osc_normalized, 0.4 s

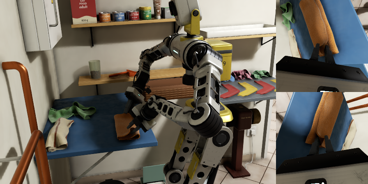R 345 -98 41, 50 49 -72, 51 51 70, 19. L 345 99 40, 49 -49 -72, -51 51 -69, 18. Base. Camera 440 1231 588, -11 -94 -31, -99 13 -5

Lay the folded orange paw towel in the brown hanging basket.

[0.002, 0.005, 0.035, -0.038, 0.054, -0.003, 0.50, 0.005, -0.001, 0.037, 0.045, 0.045, 0.002, 0.49, 0.000, 0.000, 0.000]
